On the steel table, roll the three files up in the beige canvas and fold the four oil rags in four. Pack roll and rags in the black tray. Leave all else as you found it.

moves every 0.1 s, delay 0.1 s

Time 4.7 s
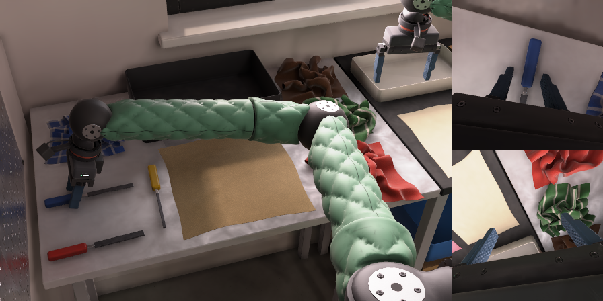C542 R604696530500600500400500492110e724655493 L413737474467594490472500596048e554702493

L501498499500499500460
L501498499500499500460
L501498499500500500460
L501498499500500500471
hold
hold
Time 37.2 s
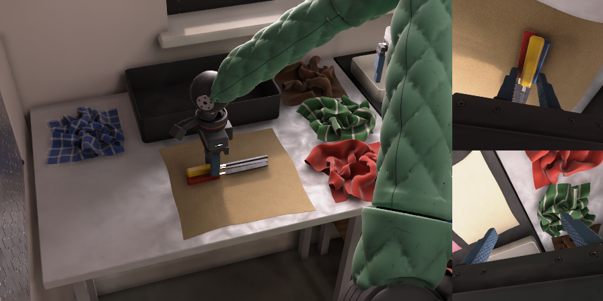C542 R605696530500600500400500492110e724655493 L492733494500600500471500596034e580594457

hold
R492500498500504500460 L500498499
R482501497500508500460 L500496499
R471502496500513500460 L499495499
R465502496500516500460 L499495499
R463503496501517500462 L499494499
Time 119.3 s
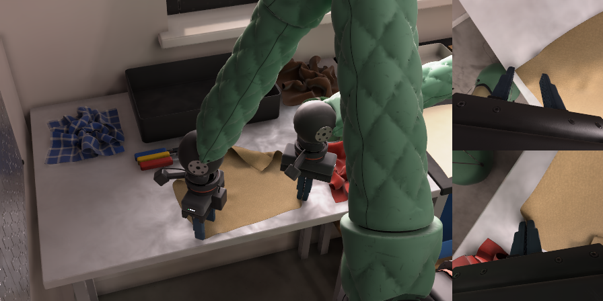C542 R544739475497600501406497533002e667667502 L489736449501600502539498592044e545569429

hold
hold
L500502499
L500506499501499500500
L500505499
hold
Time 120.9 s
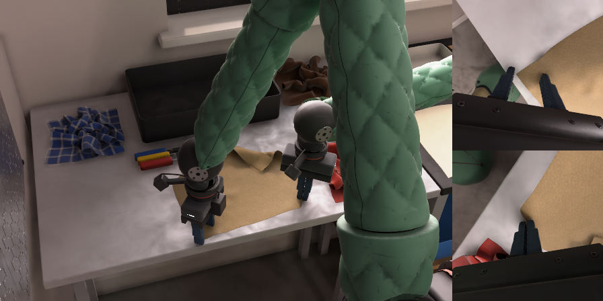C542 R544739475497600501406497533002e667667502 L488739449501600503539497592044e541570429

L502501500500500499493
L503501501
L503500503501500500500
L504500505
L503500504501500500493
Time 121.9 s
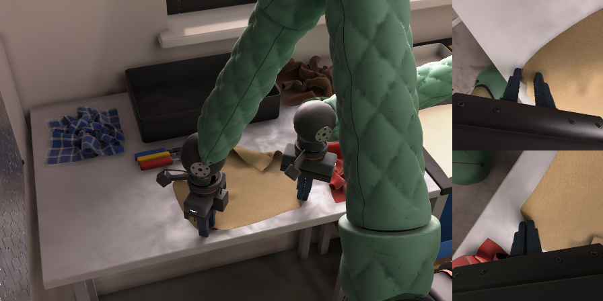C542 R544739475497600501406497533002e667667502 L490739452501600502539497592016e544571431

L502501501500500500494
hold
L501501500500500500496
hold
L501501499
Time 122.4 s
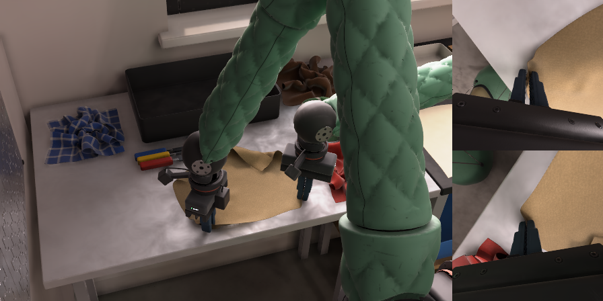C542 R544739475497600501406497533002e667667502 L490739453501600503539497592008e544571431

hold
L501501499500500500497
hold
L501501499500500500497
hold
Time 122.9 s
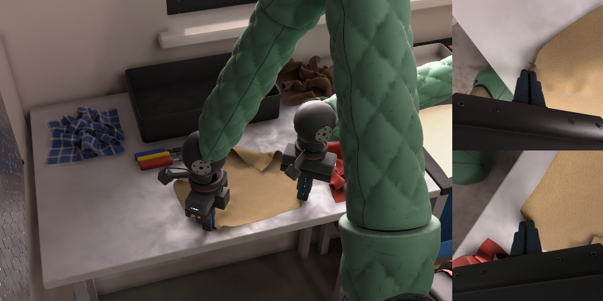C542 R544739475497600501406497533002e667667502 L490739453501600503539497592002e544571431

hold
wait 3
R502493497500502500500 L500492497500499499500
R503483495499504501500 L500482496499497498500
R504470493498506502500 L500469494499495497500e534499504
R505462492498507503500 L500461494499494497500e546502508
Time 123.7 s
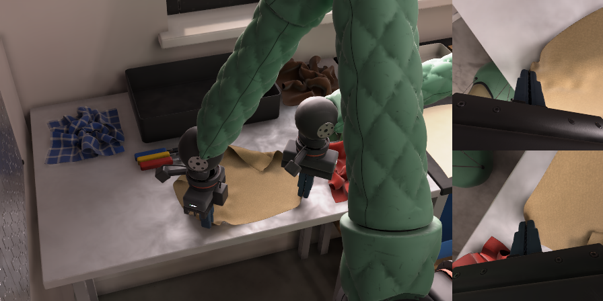C542 R544733474496600500408496538002e669664502 L490733452504600502535496593002e552569430

R503458492498508504500 L498457495500494496500e541503506
R500459494497509504500 L496459497499493496500e529502502
R497460496497510503500 L494461499499492495500e519500498
R495460497497510503500 L493461500500492495500e515499497
R495461497497510504500 L493460501500492495500e512499497
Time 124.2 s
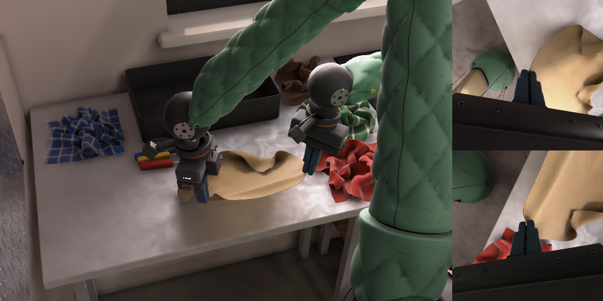C542 R543711472489599496416493553002e672655500 L487711451512599503522495597002e568567425

R497462498498509504500 L494460501500492496500e510499497
R496460499498509504500 L493459502500491496500e507499497
R494460500497510504500 L492461503500492496500
R490461502497510504500 L489462505500493495500
R487462505497508503500 L486463508500493495500
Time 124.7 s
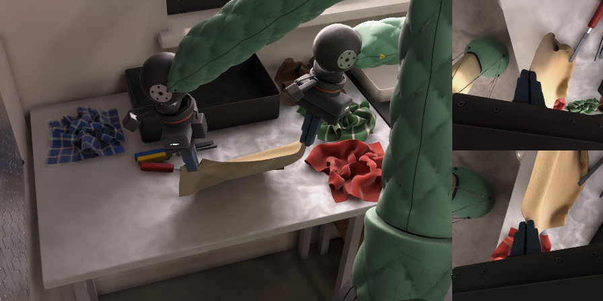C542 R540690472481598494427490568002e673646498 L483690453519598505507493600002e572565421

R485465508498507503500 L483466510500494496500e490501504
R483466510498507503500 L482467511500494497500e487501505
R482468511498506503500 L482467512500495497500e486502506
R483469511498506503500 L482468513500495497500e484503508
R482470511498506503500 L481468513500495497500e481504509
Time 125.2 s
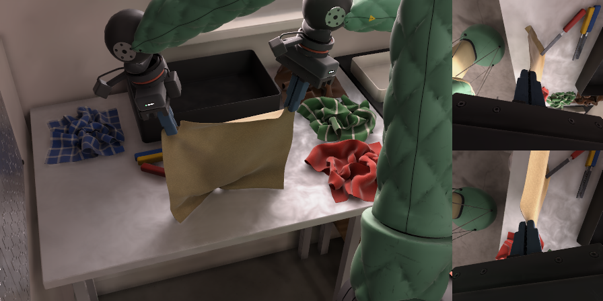C542 R530673478476597492436490576002e667640496 L472673460525597507497494600002e568564420

R481469512498505502500 L479468514500495497500e480505512
R480472514498505502500 L479472516500496497500e485514526
R478474518499505502500 L477475519500496498500e484518532
R477480524499504502500 L477481524500497498500
R476486525 L477486526
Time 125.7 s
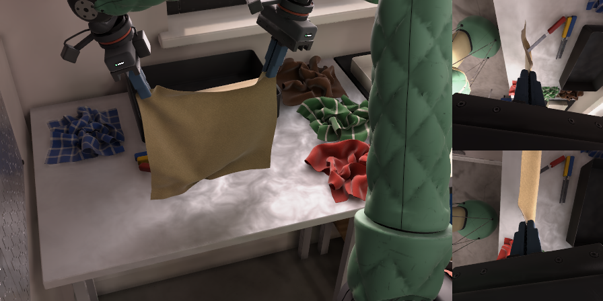C542 R518660487472595491443491582002e656636493 L460659470529595508489495599002e560568428

R476492527500501501500 L476492527
R477496527501501501500 L477496527500499500500e470515520
R480498526 L480498526e471515519
R483498523 L483498523
R487498516 L488498517
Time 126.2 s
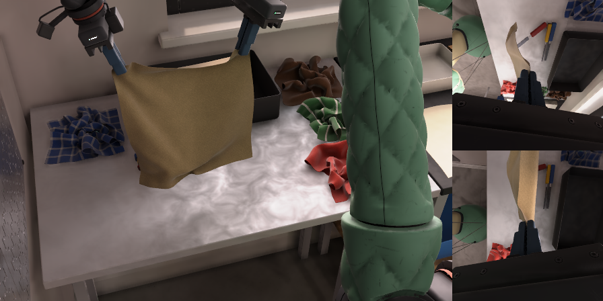C542 R506658502471595491444491583002e644637490 L448658485530595508488496599002e547573435

R492498511 L492497511
R497498504 L497498505
L500498500
hold
hold
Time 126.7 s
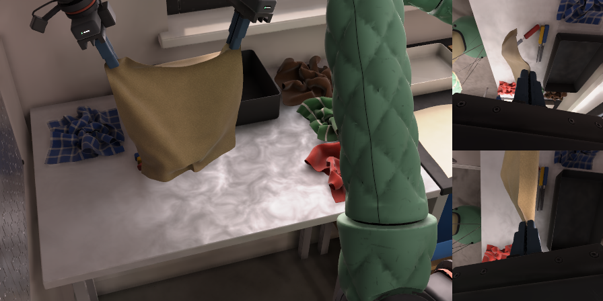C542 R503658505471595492445490583002e641637489 L445658488530595508488495599002e545575437

hold
hold
hold
hold
R502498499
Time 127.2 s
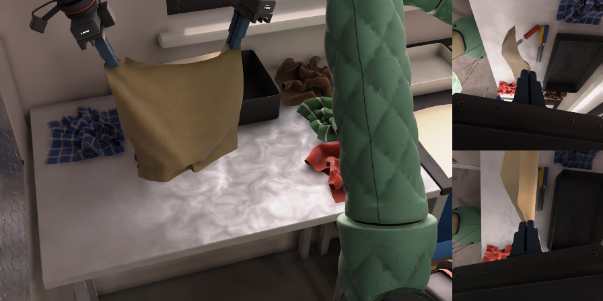C542 R503658505471595491445490583002e641637489 L445658488530595508488495599002e545575437

hold
hold
hold
hold
hold
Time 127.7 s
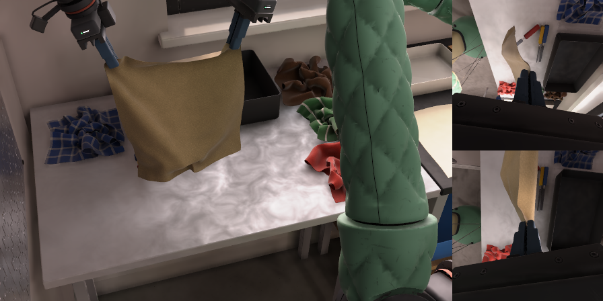C542 R503658505471595491445490583002e641637489 L445658488530595508488495599002e545575437

hold
hold
hold
hold
hold
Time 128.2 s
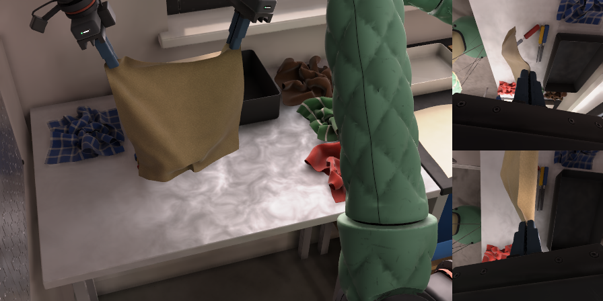C542 R503658505471595491445490583002e641637489 L445658488530595508488495599002e545575437

hold
hold
hold
hold
hold
hold
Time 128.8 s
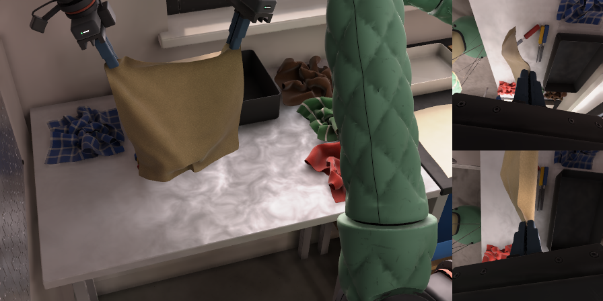C542 R503658505471595491445490583002e641637489 L445658488530595508488495599002e545575437

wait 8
R505499491500501500500 L505499491
R509500482499502499500 L509500482500499501500
R514500472499503499500 L513500472500498501500e508496496
R517501466499504499500 L516501465499497501500e510495494
R518501464499504499500 L516501463499497501500
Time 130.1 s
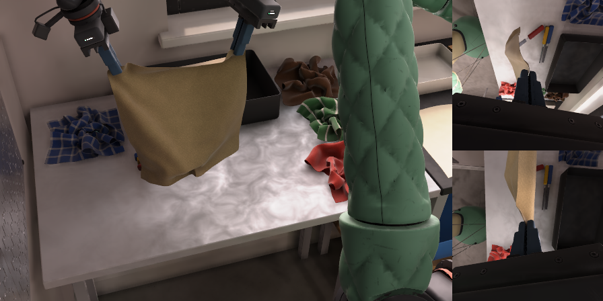C542 R507659497471595492447492585002e647635490 L449659480529595509486495599002e551571432

R518502464499504499500e512496502 L515503463499497501500
R517503464499504499500 L515503464499498501500
R517502465499504498500 L515503464498498501500
R517502464499504498500 L516502463498497501500e512497495
R517502465499504499500 L516502464e510496492
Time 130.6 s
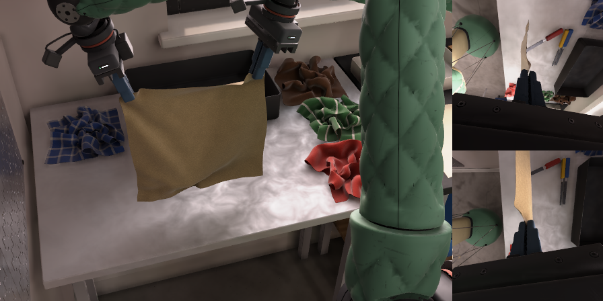C542 R516661478473596493454494588002e655631490 L457661460527596509481497598002e560567426

R518502463498504499500 L516502463499498500500e511497493
R518502463498504498500 L516502463499497501500e512498496
R518502465499504498500 L516502464499497501500e512498496
R517504466499504498500 L515505465498498501500e510499497
R516512469499505498500 L514513468498497502500e508501501
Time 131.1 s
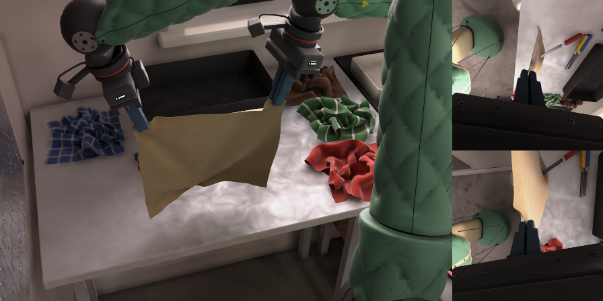C542 R525663459474596493461496592002e660627489 L465663441526596509477497597002e569564419

R513521476499506497500 L511521475498497502500e504504508
R508530488499506496500 L506529488498497503500e499509516
R503535500499506496500 L501534501498498504500e494512523
R500537510500506496500 L498536509498498504500e491514527
R499535514500505496500 L497534514498499504500e489515528
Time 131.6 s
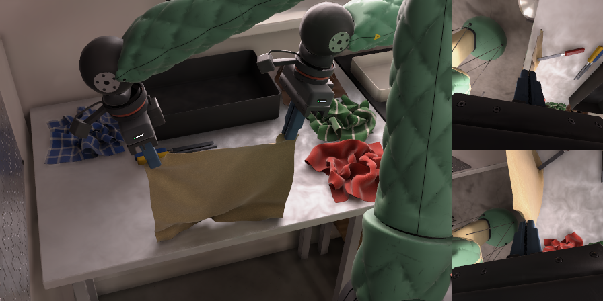C542 R528677452479597494471500596002e660629491 L468678434521598507472499596002e568567425

R498531514500503497500 L496532517499499504500e489516527
R497525514501503497500 L495529519500499504500e488517527
R498520514 L495528521500500504500e488518528
R498517513501502498500 L494529522499500504500e487519528
R498518514501502498500 L494529522499500504500
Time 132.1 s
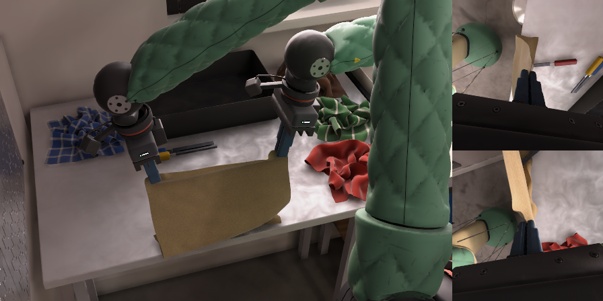C542 R526692459483598495476501597002e657635492 L466696445516599505472500596002e563574437

R497520514501502498500 L494529523500500504500
R496524517501503497500 L494529523500500504500
R495528520501504496500 L494529523499500504500
R493530521501504495500 L493528524499500504500
R493529521501504494500 L493527524500499504500e488523526
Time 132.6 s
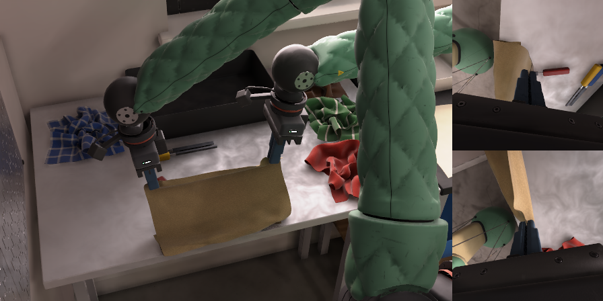C542 R523706468488599496481501598002e652641494 L462712457510599503472500596002e559584449

R494525518502504494500 L493527524500499504500e488524525
R494519514502503496500 L493526524499500504500e490526526
R495516512502502496500 L494527525499500504500e492529526
R496514511501502496500 L494526525500500504500e492530526
R497512509501502497500 L495523522500500504500e493528524
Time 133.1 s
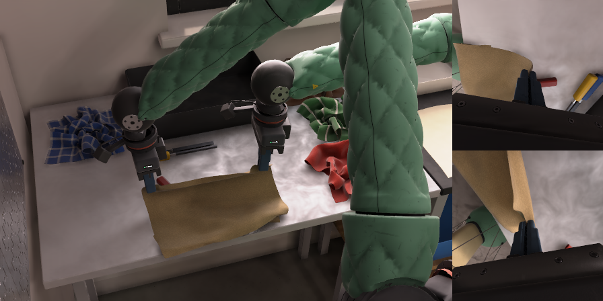C542 R519718477496600499486501599002e645645493 L459728471504600501471500596002e555595460

R498510508501502497500 L495519519
R499507506 L497515514500500503500
R500504504501501498500 L497509509
R501501502 L498503505
L499500501500500501500
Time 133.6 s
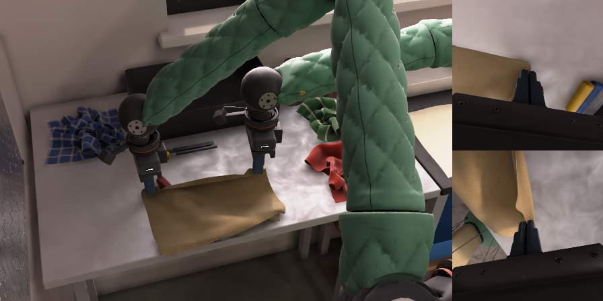C542 R517722480499600499489500599002e642646493 L457737479501600500471500596002e554601465

hold
hold
R503496502500499500500 L501490498500500500500
R504492504500497501500 L502481496501500499500
R505487504500496502500 L504472493501500498500
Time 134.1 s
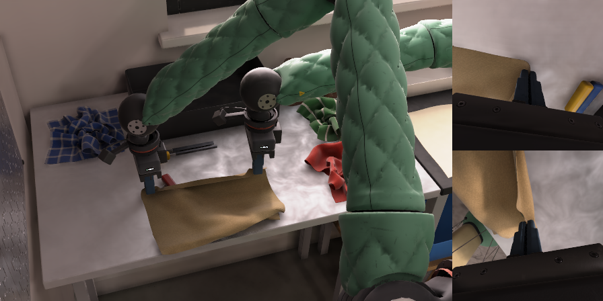C542 R518722481499600499488500599002e643646493 L457735479501600500472500596002e555599464

R506483504499495503500 L505466491501500497500
R506479503499495504500 L507463490501500497500e505487489
R506476502499496504500 L507462490501500497500e504486487
R506472500500496503500 L507463489501500496500
R507469499500497503500 L507464489501500496500
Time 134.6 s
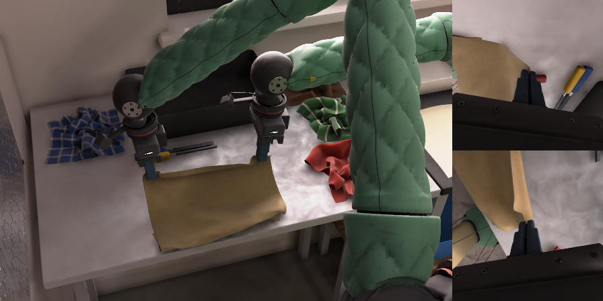C542 R520712482492600498480501598002e650644494 L460718474507600503472499596002e559589455

R507471498499497504500 L508464489501500497500
R506474497 L509463489501500497500
R506475497499498503500e507495500 L509463488501500496500e505488487
R506474496499498503500 L508464488501500496500e503488486
R506472496499498503500 L508465488501500496500e504489487
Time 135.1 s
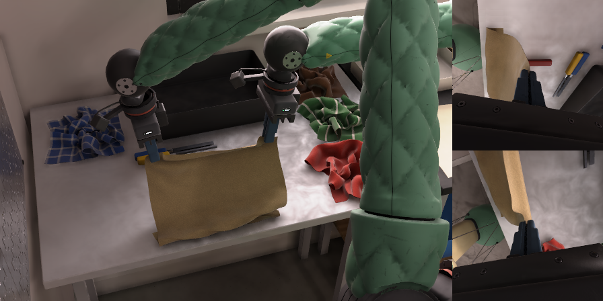C542 R523698481486599496475500597002e656639494 L463700469513599505472499596002e564580445

R506471496499498503500 L508464489501500497500e505491488
R507467496499498504500 L508464489501500497500e505491488
R507464496500498504500 L508464490500500497500e504492489
R506464495500499503500 L507464492500500497500
R505464495499500503500 L506463493501500497500
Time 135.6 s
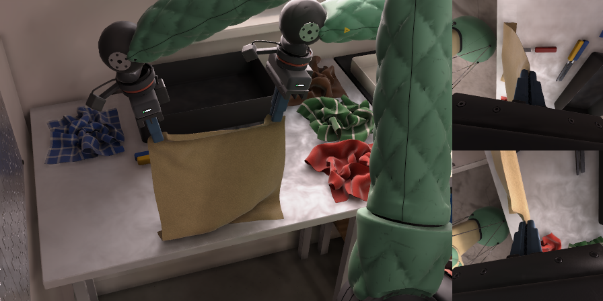C542 R526682479480598495472500596002e662633493 L467682463519598506472500596002e570573435

R505464496499500503500 L505464494501500497500
R505464496499500502500 L505464494501500497500e501495490
R504463496499500502500 L505464494501500497500e500494489
R504464495499499503500 L505464494501500497500e500495491
R505463495 L505463494e500495492
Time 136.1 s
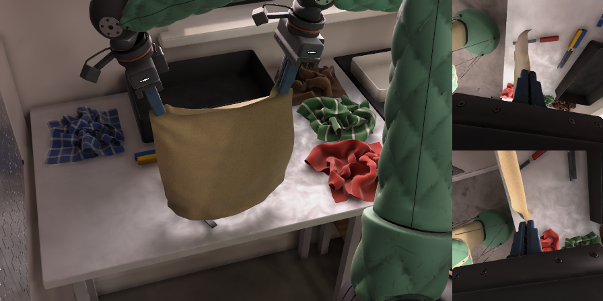C542 R527663478476597493472500596002e665627490 L469663461524597508472499596002e573568426

R505464495499500502500 L505463495500500498500e500495492
R504468495499500503500 L505467495501500497500
R504473497 L504472495
R503479498500500501500 L503479497500500498500
R502485498500500501500 L503485498
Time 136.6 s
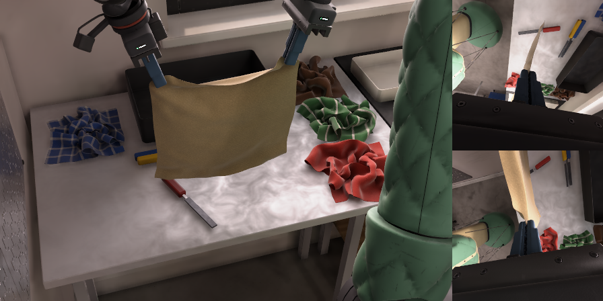C542 R529646476472596491471500596002e667622488 L471646458528596509472500596002e575565420

R502491498 L502491498
hold
hold
hold
hold
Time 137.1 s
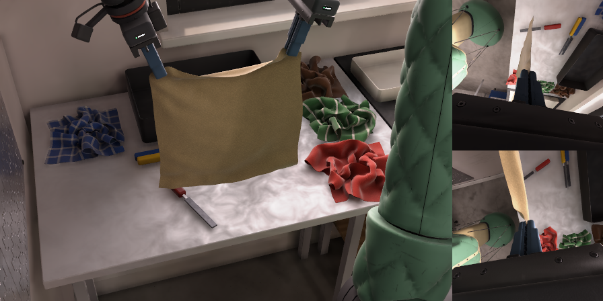C542 R529644476471595491471500596002e667621488 L471644458529595508472500596002e575564419

hold
hold
hold
R501498499
hold
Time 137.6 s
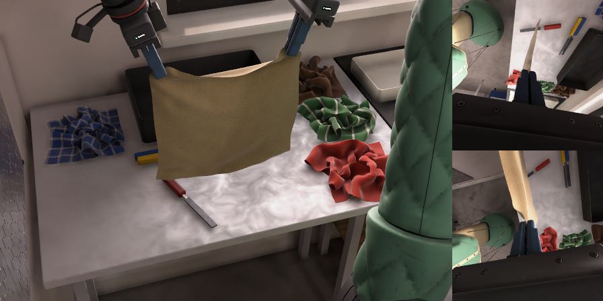C542 R529644476471595491471500596002e667621488 L471644458529595508472500596002e575564419

hold
hold
hold
hold
hold
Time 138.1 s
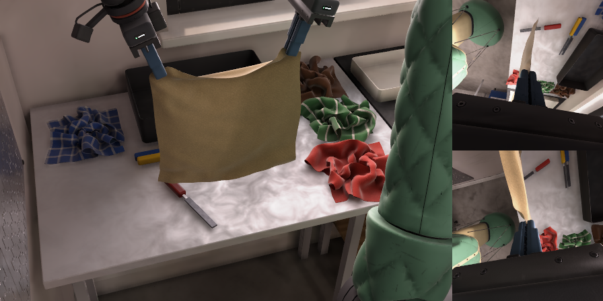C542 R529644476471595491471500596002e667621488 L471644458529595508472500596002e575564419

hold
hold
hold
hold
hold
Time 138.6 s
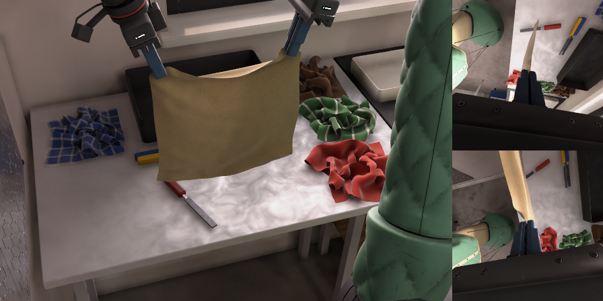C542 R529644476471595491471500596002e667621488 L471644458529595508472500596002e575564419

hold
hold
hold
hold
hold
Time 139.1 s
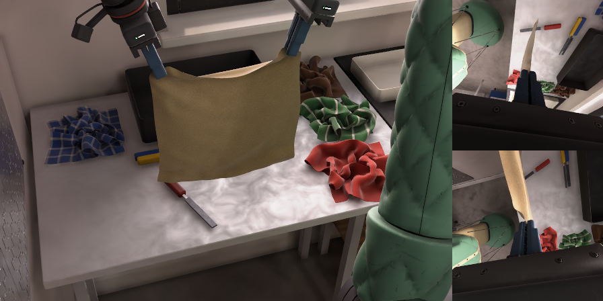C542 R529644476471595491471500596002e667621488 L471644458529595508472500596002e575564419

hold
hold
hold
hold
hold
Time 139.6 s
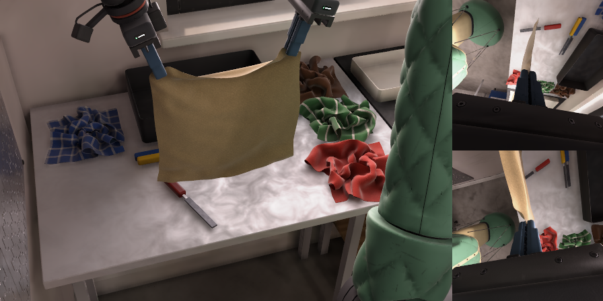C542 R529644476471595491471500596002e667621488 L471644458529595508472500596002e575564419

hold
R507500493500500501500 L507500494501500499500
R513501487 L512501488501500497500e500498496
R519502481499501502500 L519502481502499496500e503497492
R522503477499500502500 L522503477502499495500e505497491
R524504476499500502500 L524504476501500495500e506497491
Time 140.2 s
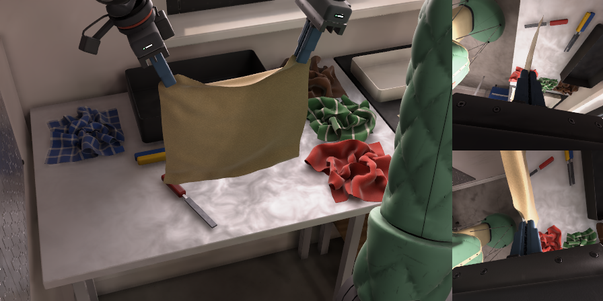C542 R536645469469595491472500596002e674622488 L478646451534593511471499596002e578562414

R524505475499500502500 L524504476501500495500e505495488
R523505476499500502500 L523504477502500495500e502492481
R523505476 L523505476502500494500e501493480
R523505475499500502500 L523505475501500494500e501493478
R522506477 L522506477501500495500e501493479
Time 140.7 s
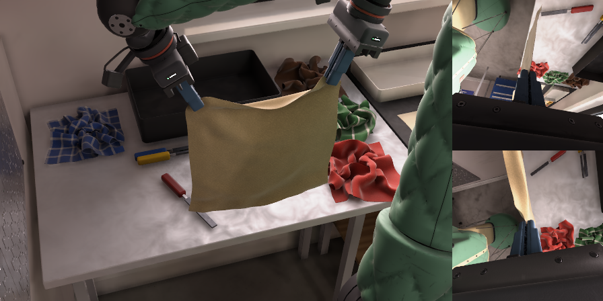C542 R548649456465593490472500596002e686623489 L490649439543589513471500596002e582558401

R520513481499500501500 L520513481501500496500e500496488
R516521486500500501500 L516522486e499500501
R509528494 L509528494e496503512
R504531499 L504530499499500502500e494504517
R502532500499500500500 L502532501e496508526
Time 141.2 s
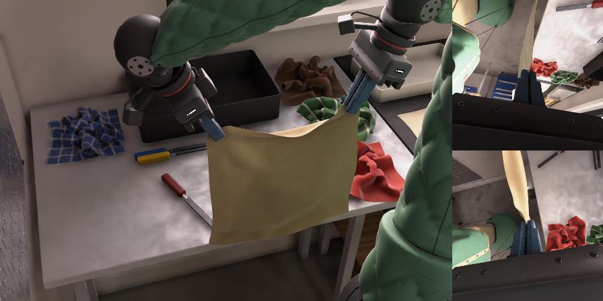C542 R554661450464593490472500596002e693628491 L497662433546588514471500596002e581557399

R503532499 L502531500500500502500e498510531
R503532500 L503531499500500503500e496510529
R503530501 L503530501499499503500e493507524
R500530506500501499500 L501530506499498503500e491509526
R498529512500502498500 L498528513498498504500e492512530
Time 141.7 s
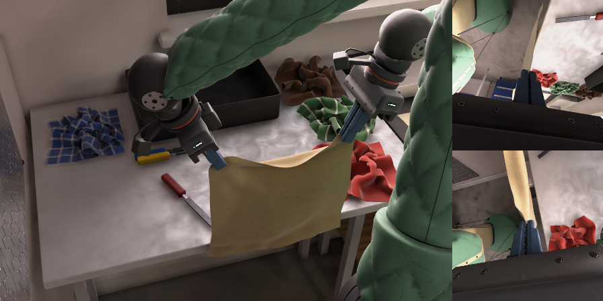C542 R555679452464593489473501596002e693636494 L497679435542590513470500595002e578561410

R496525519500503498500 L495524519498497504500
R495521523500504498500 L494521522498496504500
R495519524500504497500 L495520524498496504500
R495519524500504497500e496511504 L495519525497496505500
R495520524500504497500e494510504 L494519524497496505500e499518530
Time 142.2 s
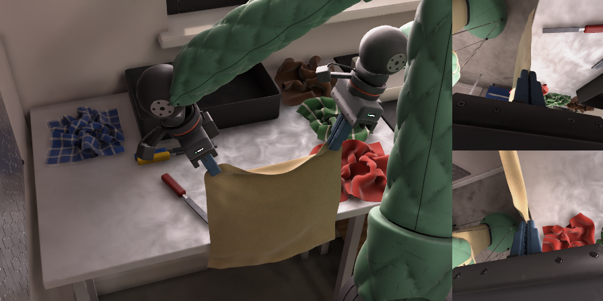C542 R551691464469594491479503598002e691642496 L494692447535593511465502593002e577568425

R495520524500504497500 L495519523498496504500
R494519523500504497500 L494519523498496504500
R494520523499504497500 L494520524497495503500
R494519524499505497500 L494519524497495503500
R494520525498505497500 L494519524497495503500
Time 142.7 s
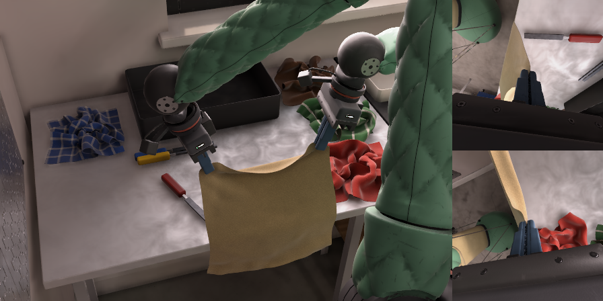C542 R548703477474596491487505599002e687647498 L490703461528596508457505590002e577577439

R494519523498506497500 L494519523496495502500e496524530
R495519523497506497500 L494519523495494502500e494525530
R494519523496506497500 L494519523495493501500
R494519523495507497500 L494519523495493500500
R494519523495508497500 L494519524494493500500
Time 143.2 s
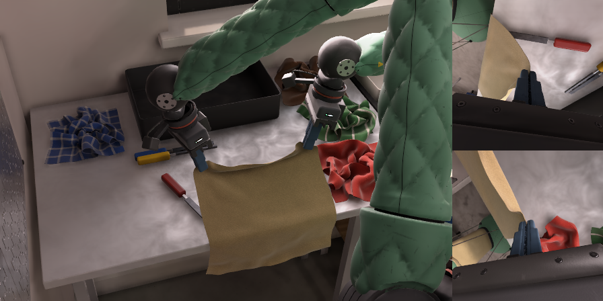C542 R544714491478597487498513599002e682654500 L487714474526597502447512584002e575588453

R494519523495508498500 L493519524494492500500
R494519523495507498500 L494519523494492500500
R494519523495507497500 L494519522494493499500e488530527
R494519523494508497500 L494518522493493499500e487531525
R493518523493509497500e485519502 L493518523493491499500e487533525
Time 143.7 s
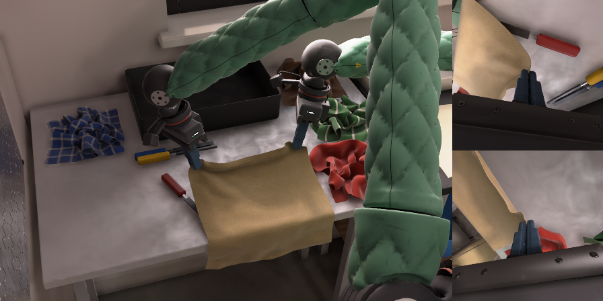C542 R541725504481596480513523596002e676663502 L483725487527596494437523574002e571602465

R493517522491510497500 L494516523491490498500e486535526
R494514521490510498500 L494514522490489496500
R496512520489511499500 L495512520489489495500
R496509517488511499500 L496509517489489494500
R496506515489511499500 L497506514490489494500
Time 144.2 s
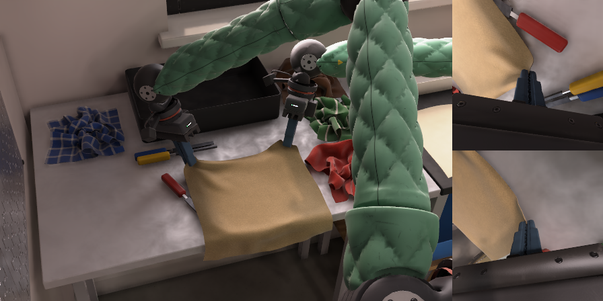C542 R537733515479591464532541586002e671673503 L479733499537591481427541554002e563617476

R496505511491509499500 L497505511492491495500
R498503508493507499500 L499503508494494497500
R499502506495505500500 L499501506496495498500
R500500503497502500500 L500499503498497499500
R501498500499501500500
